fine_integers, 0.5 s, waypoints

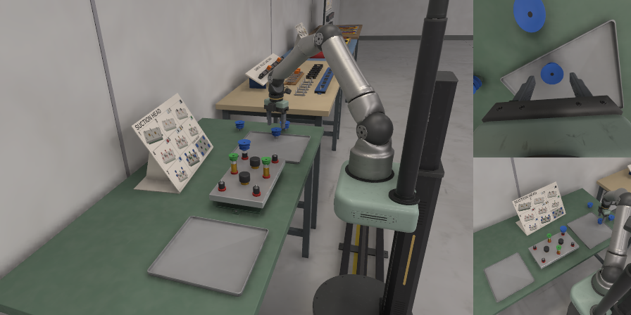R 478 -371 77, 0 0 -100, -93 36 0, 70. Base. Camera 60 1218 700, 33 -84 -44, -94 -35 -5
47806,-37128,7687,-17715,25922,10,7039,0,0,0

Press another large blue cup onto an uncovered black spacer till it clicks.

47702,-37210,4229,-17597,25998,2,7039,0,16,4
